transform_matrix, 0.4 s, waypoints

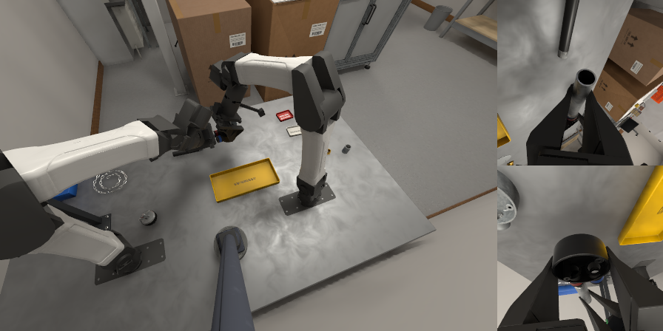R 362 -103 96, -11 50 -86, -98 -18 2, 64. L 350 32 124, 62 -23 -75, 77 1 63, 19. Camera -96 -22 630, 48 -17 -86, -33 -94 0
right matrix: 0.147 -0.983 -0.111 0.362 -0.849 -0.183 0.496 -0.103 -0.508 0.021 -0.861 0.096; gripper: 0.064
left matrix: 0.133 0.774 0.619 0.350 0.974 0.013 -0.226 0.032 -0.183 0.633 -0.752 0.124; gripper: 0.019

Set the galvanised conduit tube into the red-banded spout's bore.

right matrix: 0.147 -0.983 -0.113 0.361 -0.848 -0.184 0.497 -0.102 -0.509 0.022 -0.860 0.096; gripper: 0.054
left matrix: 0.263 0.449 0.854 0.348 0.964 -0.094 -0.247 0.033 -0.031 0.889 -0.458 0.123; gripper: 0.009
